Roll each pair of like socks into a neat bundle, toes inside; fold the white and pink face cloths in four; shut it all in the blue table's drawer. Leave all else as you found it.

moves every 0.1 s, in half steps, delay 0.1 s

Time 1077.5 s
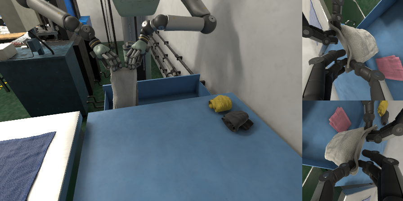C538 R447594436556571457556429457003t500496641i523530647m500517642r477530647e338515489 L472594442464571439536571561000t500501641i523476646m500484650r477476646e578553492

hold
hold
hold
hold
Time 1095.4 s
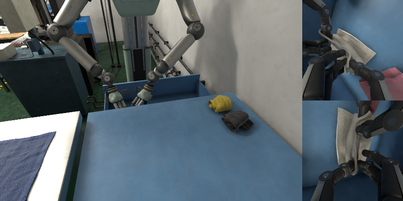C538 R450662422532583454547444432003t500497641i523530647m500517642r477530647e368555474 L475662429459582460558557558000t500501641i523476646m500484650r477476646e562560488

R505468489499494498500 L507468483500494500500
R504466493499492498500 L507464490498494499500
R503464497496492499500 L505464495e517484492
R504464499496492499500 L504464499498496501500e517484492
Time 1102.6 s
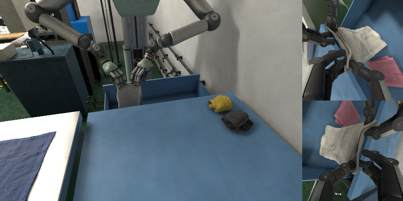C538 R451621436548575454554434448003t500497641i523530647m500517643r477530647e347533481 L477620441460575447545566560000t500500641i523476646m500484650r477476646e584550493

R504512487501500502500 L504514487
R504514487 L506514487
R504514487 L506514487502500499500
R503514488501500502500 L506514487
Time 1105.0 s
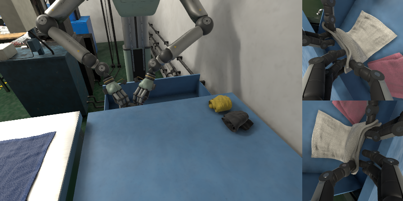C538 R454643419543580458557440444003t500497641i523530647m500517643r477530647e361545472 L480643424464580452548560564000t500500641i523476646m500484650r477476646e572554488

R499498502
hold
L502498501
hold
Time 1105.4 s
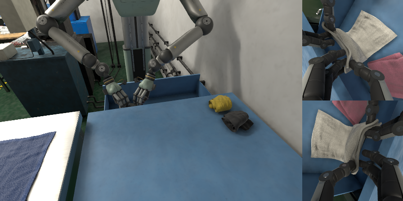C538 R454643419543580458557440444003t500497641i523530647m500517643r477530647e361545472 L480643424464580452548560564000t500500641i523476646m500484650r477476646e572554488

hold
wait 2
R501498504 L501500504
R497504512501502502500 L499506512500502500500
R495512519501506502500 L494512521500504500500
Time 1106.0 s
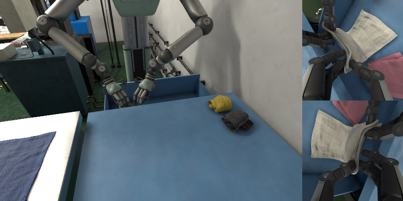C538 R454644419542580458557440444003t500497641i523530647m500517643r477530647e361545472 L480643425464580452549560563000t500500641i523476646m500484650r477476646e572554488

R493514525501506502500e501504502 L493514527500506500500
R493514525501506502500 L492514529500506500500
R492514521501508502500 L493516527500504500500
R494518523504508501500 L493518527502504501500
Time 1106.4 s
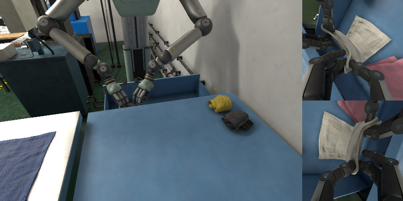C538 R452648424539581457555442440003t500497641i523530647m500517643r477530647e361547473 L478647430462580453551560562000t500500641i523476646m500484650r477476646e572556490

R492518521502506501500 L494518523502506501500
R493520519501506502500 L494518521500506500500e492502498
R495520519501506502500 L494520521501504498500
R495520519501506502500 L494520521501504498500
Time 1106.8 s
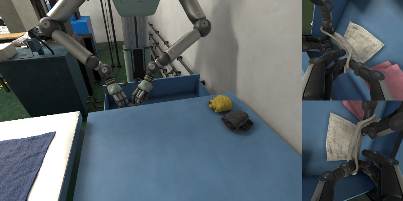C538 R451652428536583457553444436003t500497641i523530647m500517643r477530647e361549475 L476651434461580455553559560000t500500641i523476646m500484650r477476646e570557490

R493520519499508502500 L494522521501506498500
R493520517500508500500 L495522519502506499500
R494524515502506501500 L495524517502506499500
R494524513502506501500 L493524517
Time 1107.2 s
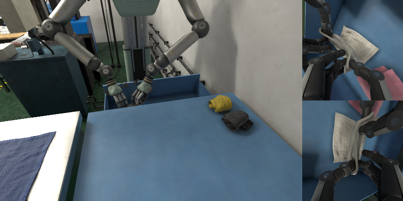C538 R449657431533583456550445433003t500497641i523530647m500517643r477530647e362552477 L475657438460581458557558558000t500500641i523476646m500484650r477476646e568559491

R496524513501508502500 L496524515500504500500
R496526513501508502500 L496526515500506500500
R495524509500506500500 L496526513501504498500
R495526511500506500500 L496526513501504498500
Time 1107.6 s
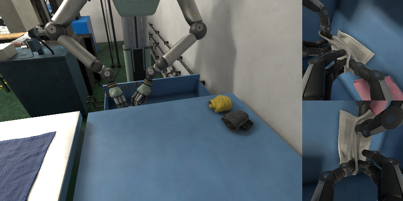C538 R448663434530584455547446430003t500497641i523530647m500517643r477530647e365555479 L473662441459582460559558557000t500500641i523476646m500484650r477476646e565562492

R495528509e515514500 L497526512
R498526508500504500500e515514498 L499526512500502500500
R499514504500504500500 L500514506
L501504502
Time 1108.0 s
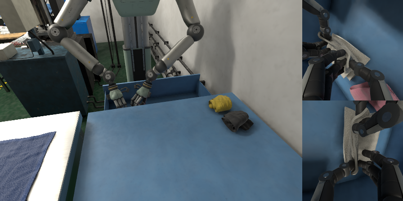C538 R447668435529584454544446429003t500497641i523530647m500517643r477530647e367558479 L473668443458582460560557556000t500500641i523476646m500484650r477476646e563564493

R499498502
hold
R499496502 L501496502
R501486498498498499500 L504486499499500502500e508490492
R504474493496496499500 L506474493499498504500
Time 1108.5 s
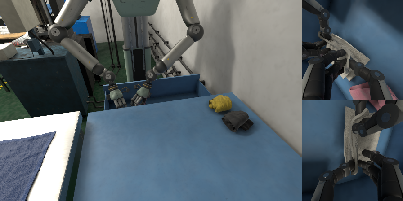C538 R447667435529584454545445429003t500497641i523530647m500517643r477530647e366557479 L473667443458582460559558556000t500500641i523476646m500484650r477476646e563563492

R504470493496494499500 L507468491497496503500
R504468493496494499500 L506468493498496501500
R505470491497494497500 L507470491498496501500
R505470489495494496500 L507472489495496503500
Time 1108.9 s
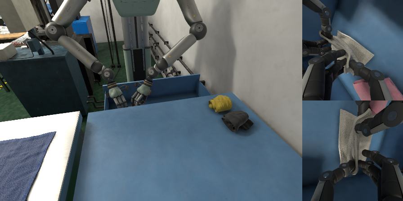C538 R448661433533582453547443433003t500497641i523530647m500517643r477530647e364554479 L474660441458580458557560557000t500500641i523476646m500484650r477476646e567561492

R505472489495494496500 L508472488495496505500
R505474489495494496500 L508472486495494505500
R506474487495492496500 L506472485495494505500
R506474487493492494500 L508474486495494505500
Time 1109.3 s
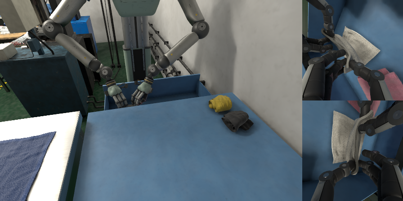C538 R449656430537579452549439437003t500497641i523530647m500517643r477530647e361552478 L475654437457577453553564557000t500500641i523476646m500484650r477476646e570560493

R506474487493492494500 L509474484494494507500e513490499
R506478487493494494500 L507476483492494506500e511492499
R507482481491494493500 L507478481492494506500e508496500
R508484479489492493500 L510482480492494506500
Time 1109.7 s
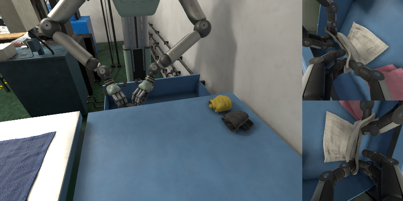C538 R451651426543575450549434443003t500497641i523530647m500517643r477530647e360550478 L476649433456573447547569555000t500500640i523476646m500484650r477476646e573559493

R506486479490492491500 L510484478492496508500
R506488479490494491500 L510486478492496508500
R508496479490494491500e510502492 L509492475490494508500
R508506477490494491500 L509500475490496506500
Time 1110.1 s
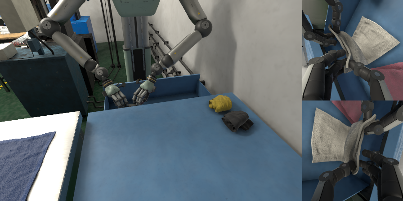C538 R452649421551568447547427451003t500497641i523530647m500517643r477530647e360550477 L478647427454567441541575552000t500500640i523476646m500484650r477476646e574559494

R509510475490494491500 L509506474492498506500
R509514482492494492500 L511506474492498506500
R505508489 L508502486495498505500
R502502499496500499500
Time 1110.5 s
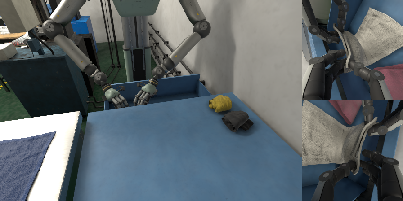C538 R454651416557562446544422457003t500497640i523530647m500517643r477530647e364552477 L480648422452562437537579549000t500499640i523476646m500484650r477476646e572560495

hold
R499498502500500500500
hold
hold
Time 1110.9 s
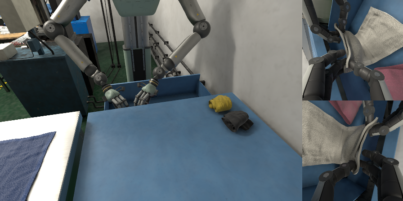C538 R454651416557562445544421457003t500497640i523530647m500517643r477530647e364553477 L480648422452561437537579549000t500499640i523476646m500484650r477476646e572560495

hold
R497502510503504505500 L496504513503502497500
R495508519506506508500 L493510525508504494500
R494512523508508508500 L492512529508504494500
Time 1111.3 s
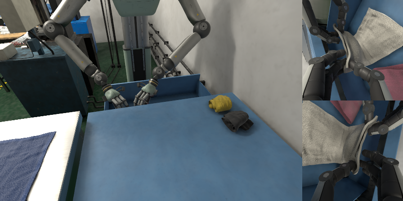C538 R453652418553564445545424454003t500497640i523530647m500517643r477530647e363553477 L479649424453564440540577551000t500499640i523476646m500484650r477476646e572560495

R494512521510508509500 L493512527508504494500
R496512522510508509500 L492514529508504492500e494498490
R495512519510508509500 L493514527508506492500e493496488
R495516519509508507500 L493518525508506494500e490498491
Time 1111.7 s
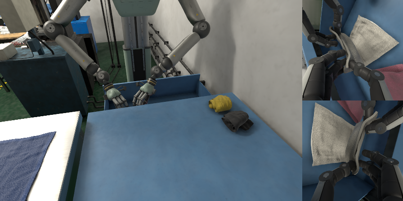C538 R452656422546572447547430446003t500497640i523530647m500517643r477530647e363553478 L478653430455570445545571554000t500499640i523476646m500484650r477476646e571560494

R496518515509508507500 L492520521508506494500e488502492
R497520518509508507500 L495522519508506494500
R498518516507508506500 L495522519508506494500
R496518515507508506500 L495522519508506494500
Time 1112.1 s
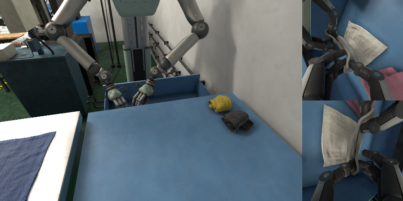C538 R451660425539576449546436439003t500497641i523530647m500517643r477530647e365555478 L476658434456575451551566555000t500499640i523476646m500484650r477476646e569561493

R496520515507508506500 L495524519508506494500
R496522513507508506500 L495526517506506493500
R496522513507506506500 L496526515505506495500
R499522512505506504500 L496526515505504495500
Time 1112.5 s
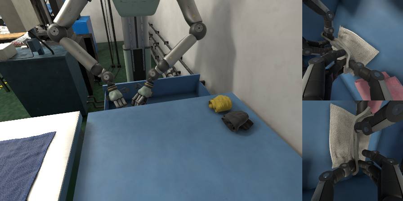C538 R450665428533581451546441434003t500497641i523530647m500517643r477530647e367558479 L474664437457579457556561556000t500499640i523476646m500484650r477476646e565562492

R499520510503506503500e514508495 L496524513504504495500
R498512508 L497516510
hold
hold
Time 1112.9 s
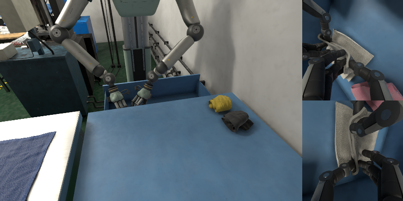C538 R449668430531582452545442432003t500497641i523530647m500517643r477530647e369559478 L474668439458581459558559556000t500499640i523476646m500484650r477476646e562564492

hold
R499502502 L501502504
R499506504 L500506506
R498506506 L500508508
R498506506 L499506510
